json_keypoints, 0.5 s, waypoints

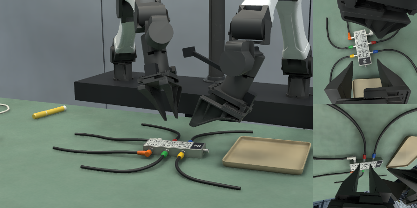R 452 93 74, 29 31 -91, -20 95 26, 26. L 491 186 86, 10 -41 -91, -99 -14 -5, 68. Camera 1529 674 407, -84 -48 -24, -49 87 -2
{"right": {"points": [416.9, 56.0, 182.4, 456.7, 71.0, 67.8, 447.4, 114.8, 79.7]}, "left": {"points": [478.8, 234.6, 194.8, 447.3, 179.5, 83.8, 534.3, 191.8, 87.8]}}

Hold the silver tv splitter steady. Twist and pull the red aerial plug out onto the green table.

{"right": {"points": [423.2, 60.2, 170.2, 463.0, 75.3, 55.6, 453.7, 119.1, 67.5]}, "left": {"points": [486.8, 237.7, 180.9, 455.2, 178.2, 72.3, 541.1, 197.1, 72.6]}}
